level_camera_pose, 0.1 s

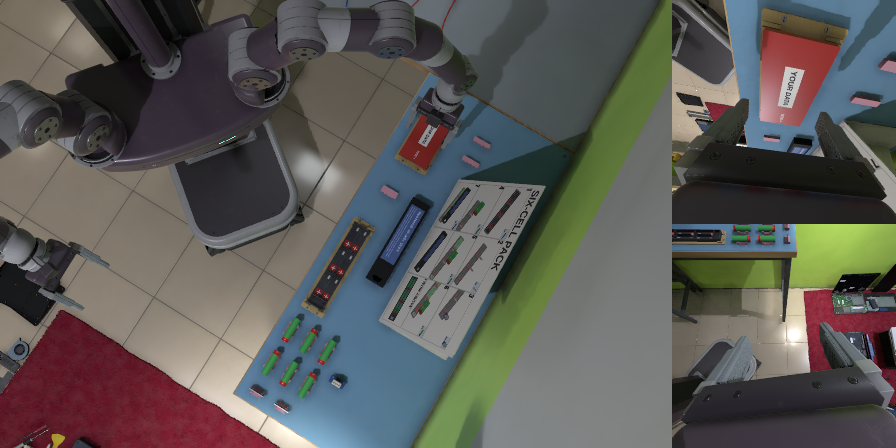R -531 1346 82, 56 73 -39, -42 -15 -89, 94. L 247 1475 474, -17 94 -30, 86 -1 -51, 94. Base. Camera 1537, 1 99 16, 100 -1 0
R367836271556573461458485411094 L562869369483594470586499449094 B500500500

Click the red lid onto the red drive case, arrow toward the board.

L558860369482594470586500449094
